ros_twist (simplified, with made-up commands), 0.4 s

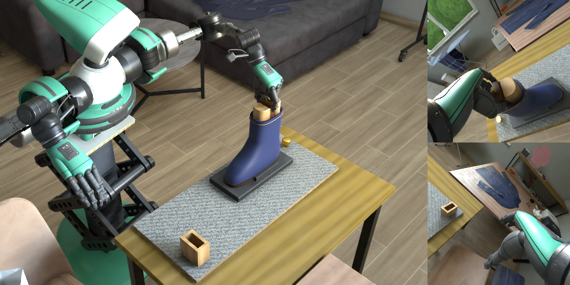R 442 -390 378, 0 0 -100, 100 0 0, 96, tips 15 -12 123, 21 106 124, 4 106 125, -13 107 122, -28 104 102. L 527 297 275, 2 -7 -100, -99 12 -3, 26, tips 13 -23 123, 15 -83 124, 6 -46 63, -10 -43 56, -22 -42 51. Camera 1219 -924 1239, -46 63 -63, 80 59 0

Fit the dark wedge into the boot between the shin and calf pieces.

right_twist: {linear: {x: 0.000, y: 0.000, z: 0.000}, angular: {x: 0.00, y: 0.00, z: 0.00}}
right_gripper: {position: 0.096}
right_thumb: {thumb_x: 0.000, thumb_y: 0.000, thumb_z: 0.000}
right_index: {index_x: 0.000, index_y: 0.000, index_z: 0.000}
right_middle: {middle_x: 0.000, middle_y: 0.000, middle_z: 0.000}
right_ring: {ring_x: 0.000, ring_y: 0.000, ring_z: 0.000}
right_little: {little_x: 0.000, little_y: 0.000, little_z: 0.000}
left_twist: {linear: {x: 0.000, y: 0.000, z: -0.033}, angular: {x: 0.00, y: 0.00, z: 0.00}}
left_gripper: {position: 0.011}
left_thumb: {thumb_x: 0.000, thumb_y: 0.000, thumb_z: 0.000}
left_index: {index_x: 0.000, index_y: 0.000, index_z: 0.000}
left_middle: {middle_x: 0.000, middle_y: 0.000, middle_z: 0.000}
left_ring: {ring_x: 0.000, ring_y: 0.000, ring_z: 0.000}
left_little: {little_x: 0.000, little_y: 0.000, little_z: 0.000}
